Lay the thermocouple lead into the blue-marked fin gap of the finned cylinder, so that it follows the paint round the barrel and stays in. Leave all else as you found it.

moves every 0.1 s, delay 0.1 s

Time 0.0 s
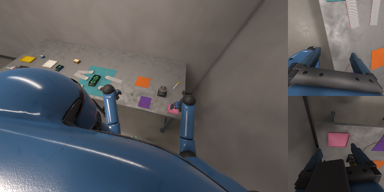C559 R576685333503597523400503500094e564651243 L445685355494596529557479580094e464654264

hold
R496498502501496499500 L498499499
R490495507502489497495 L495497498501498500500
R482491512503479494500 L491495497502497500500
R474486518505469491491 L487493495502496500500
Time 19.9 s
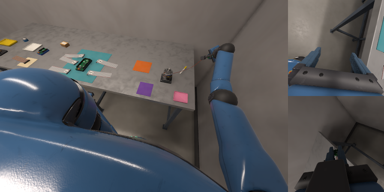C559 R633617417524566571549554432015e591590302 L404662335468587538515465592094e467654261

R467465514498487490500
R466471515498486489500
R465476514499486489500
R466479513499486489500
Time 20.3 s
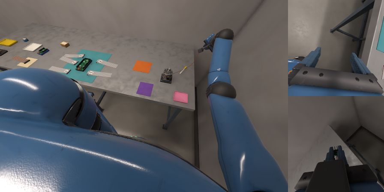C559 R618602423520565573571543443015e585583305 L404662335468587538515465592094e467654261

R465482512499486489500
R464484511499486490500
R464486510499486490500
R463487509499486489500
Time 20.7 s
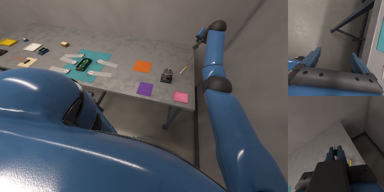C559 R602595428514563576587529460015e578578308 L405662335468587538515465592094e467654261

R462489507499486489500
R462489506499487489500
R462490505499486489500
R462492503498486489500
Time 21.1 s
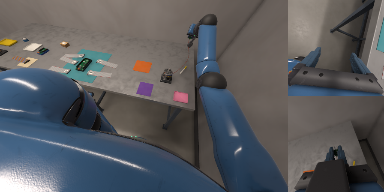C559 R585590431509563578597512479015e571575310 L405662335468587538515465592094e467654261

R462495502499486490500
R463497502499486490500
R466500501500487489500
R468499501500486489500
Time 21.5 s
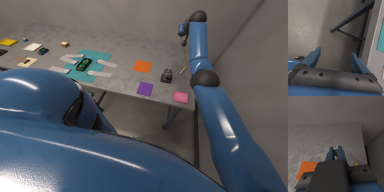C559 R568588432502563578600495501015e564575310 L405662335468587538515465592094e467654261

R468501500500486490500
R467499499500486490500
R461501498501485492500
R456501497502484494500
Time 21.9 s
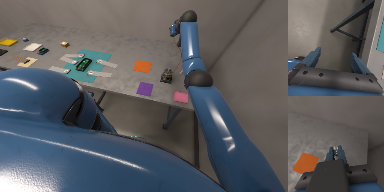C559 R553588432495563578595480522015e558575310 L404662335468587538515465592094e467654261

R453506495502483495500
R453510494502483497500
R452513493503483499500
R452515493503483501500
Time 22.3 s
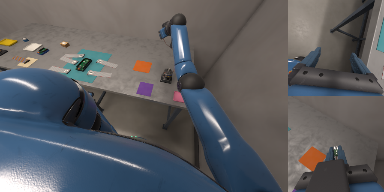C559 R533591430479561577585473545015e552581309 L405662335468587538515465592094e467654261

R452518492502484503500
R453519491501486505500
R453522488500487507500
R454521485500487509500
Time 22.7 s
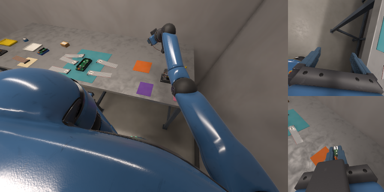C559 R511600426459557571574475563015e547585307 L405662335468587538515465592094e467654261

R456521480500486509500
R459521475501486509500
R464522469501487510500
R468523465499489509500
